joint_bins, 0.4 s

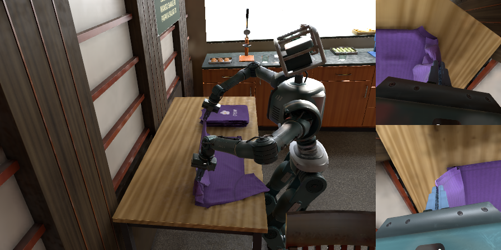R joints 98 61 -111 105 -110 58 -39, 529 -303 953, 43 0 -90, -90 -1 -43, 4. L joints 101 61 -115 108 76 -61 149, 494 303 937, 31 0 -95, 94 14 30, 4. Torso joints 424. Base. Camera 296 1410 1811, 18 -87 -46, -98 -16 -7

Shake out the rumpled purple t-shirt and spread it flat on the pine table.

110 119 126 113 108 107 137 9 115 108 123 97 129 148 122 0 132 128 128 128
